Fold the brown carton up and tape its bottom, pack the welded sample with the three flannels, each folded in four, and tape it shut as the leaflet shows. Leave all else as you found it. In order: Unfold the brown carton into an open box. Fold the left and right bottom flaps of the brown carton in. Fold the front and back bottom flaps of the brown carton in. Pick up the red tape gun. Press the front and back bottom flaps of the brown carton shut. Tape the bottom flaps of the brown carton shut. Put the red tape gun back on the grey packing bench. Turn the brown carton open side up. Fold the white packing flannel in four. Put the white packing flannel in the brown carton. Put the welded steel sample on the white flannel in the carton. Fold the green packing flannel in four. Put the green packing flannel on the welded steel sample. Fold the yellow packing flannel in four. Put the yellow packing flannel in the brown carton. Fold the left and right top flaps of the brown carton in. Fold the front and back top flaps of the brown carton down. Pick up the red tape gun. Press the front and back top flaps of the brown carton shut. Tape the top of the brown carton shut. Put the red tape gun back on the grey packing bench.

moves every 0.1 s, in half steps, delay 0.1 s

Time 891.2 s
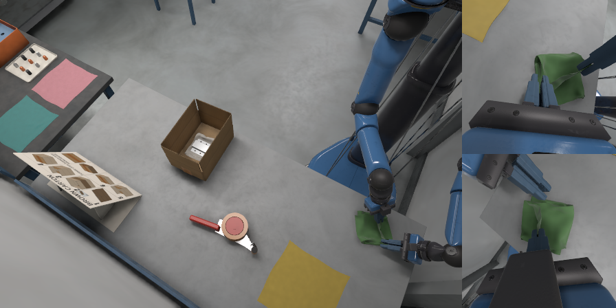C565 R630797312523589459406509468002e620752415 L630802290438574526533495594009e700747347

R513506506488478519500
R513506506490478520500
R513506506491478518500
R513508506489478517500
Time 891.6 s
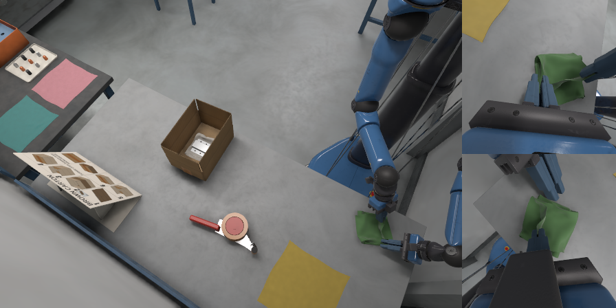C565 R633799313517588456413493452002e621753419 L630802290438574526533495594009e700747347

R513508506488480519500
R513508506487480518500
R512510507487478518500
R511514509487478518500
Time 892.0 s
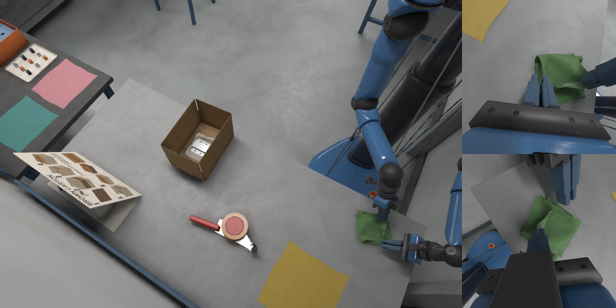C565 R636800314513586451424476440002e621753423 L630802290438574526533495594009e700747347

R514514508487480518500
R514514508487480518500
R512512507487480518500
R511512509488482516500
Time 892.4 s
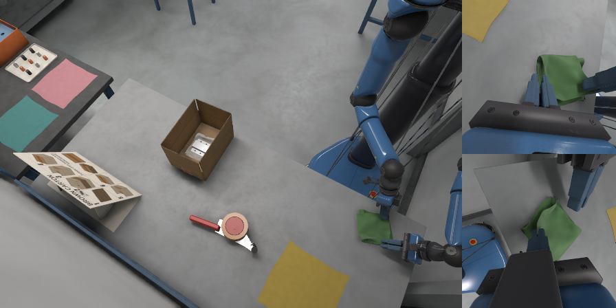C565 R638803316510583445437462432002e621754428 L630802290438574526533495594009e700747347

R510510506490484513500
R507508504494488510500
R505506503495492508500
hold
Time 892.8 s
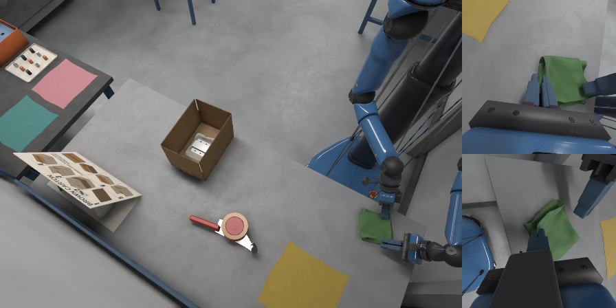C565 R640806317508579439452449428002e620754431 L630802290438574526533495594009e700747347

R502500501
hold
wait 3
R499500502
hold
